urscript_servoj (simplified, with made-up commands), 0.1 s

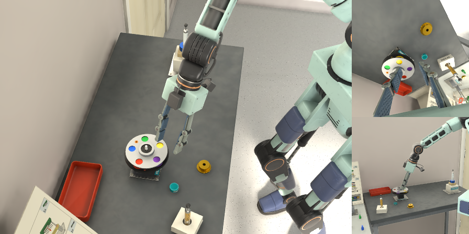R joints 53 55 63 110 111 -36 -165, 580 -4 126, 33 17 -93, -51 86 -3, 52. Torso joints 391. Camera 817 684 1105, -22 -60 -77, -94 34 1
servoj([0.9217, 0.9535, 1.1059, 1.9286, 1.9417, -0.6291, -2.8798])
rq_move(159)
set_torso([0.391])

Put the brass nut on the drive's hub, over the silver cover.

servoj([0.8236, 0.9409, 1.1033, 1.9332, 2.0181, -0.8192, -2.9020])
rq_move(160)
